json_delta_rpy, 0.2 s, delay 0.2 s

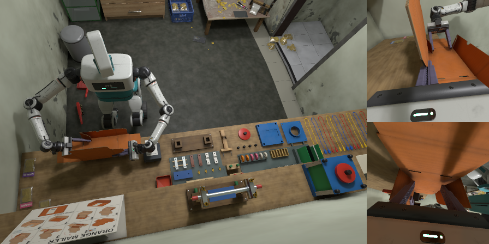R 513 -167 788, -6 80 -59, -100 -7 0, 88. L 584 11 824, 5 -94 -34, -100 -6 2, 3. Base. Camera 969 289 2326, -37 13 -92, 10 99 10

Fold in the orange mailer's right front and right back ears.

{"right": {"grip": 1.00}, "left": {"grip": 0.00}}
